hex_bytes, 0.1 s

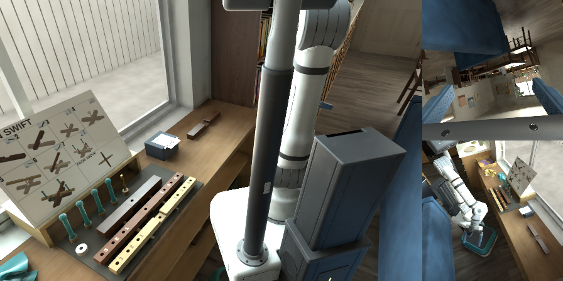R 420 451 940, 79 42 44, -41 -16 90, 110. Base. Camera 773, 0 57 82, 100 1 0

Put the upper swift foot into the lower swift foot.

8847E983F800800800000800800800
